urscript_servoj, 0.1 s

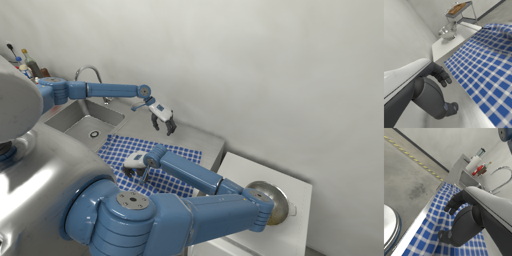R joints 49 37 -88 124 52 -50 -4, 409 54 156, 0 4 -100, 1 100 4, 62, tips 21 25 177, 34 108 178, 9 108 178, -14 57 93, -31 56 84. L joints 66 35 -88 75 109 -51 -63, 761 114 152, -1 -3 -100, -4 100 -3, 62, tips 21 -25 177, 34 -108 178, 9 -108 178, -14 -57 94, -30 -56 85. Torso joints 637. Camera -10 -437 1149, 63 29 -72, 45 -89 3
servoj([0.8585, 0.6510, -1.5390, 2.1660, 0.9110, -0.8713, -0.0700]) # right
rq_move(140) # right
set_thumb([0.021, 0.025, 0.177]) # right
set_index([0.034, 0.108, 0.178]) # right
set_middle([0.009, 0.108, 0.178]) # right
set_ring([-0.014, 0.057, 0.093]) # right
set_little([-0.031, 0.056, 0.084]) # right
servoj([1.1580, 0.6149, -1.5283, 1.3073, 1.9097, -0.8924, -1.0994]) # left
rq_move(138) # left
set_thumb([0.021, -0.025, 0.177]) # left
set_index([0.034, -0.108, 0.178]) # left
set_middle([0.009, -0.108, 0.178]) # left
set_ring([-0.014, -0.057, 0.094]) # left
set_little([-0.030, -0.056, 0.085]) # left
set_torso([0.637])

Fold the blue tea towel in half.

servoj([0.8314, 0.6449, -1.5484, 2.1574, 0.8752, -0.8623, -0.0653]) # right
rq_move(139) # right
set_thumb([0.021, 0.024, 0.177]) # right
set_index([0.034, 0.107, 0.178]) # right
set_middle([0.009, 0.107, 0.178]) # right
set_little([-0.030, 0.056, 0.083]) # right
servoj([1.1368, 0.6590, -1.5383, 1.3710, 1.8767, -0.8409, -1.0440]) # left
